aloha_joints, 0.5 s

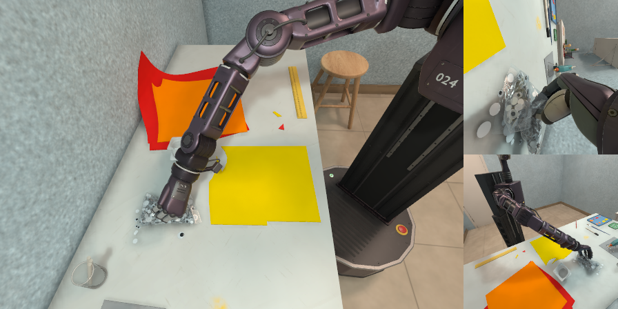R joints 84 34 -131 53 -142 -3 -155, 694 -273 35, 52 -33 -79, 59 80 6, 1, tips 12 25 104, 18 39 104, 3 38 105, -10 39 102, -23 40 92. Torso joints 603. Camera 677 17 564, -33 -50 -80, -78 62 -6
[1.464, 0.591, -2.280, 0.918, -2.475, -0.059, -2.701, 0.01, 0.012, 0.025, 0.104, 0.018, 0.039, 0.104, 0.003, 0.038, 0.105, -0.010, 0.039, 0.102, -0.023, 0.040, 0.092, 0.603]

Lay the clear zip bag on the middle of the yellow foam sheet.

[1.574, 0.626, -2.339, 1.037, -2.465, -0.018, -2.677, 0.00, 0.013, 0.031, 0.103, 0.018, 0.036, 0.103, 0.003, 0.036, 0.104, -0.010, 0.038, 0.102, -0.023, 0.040, 0.092, 0.603]
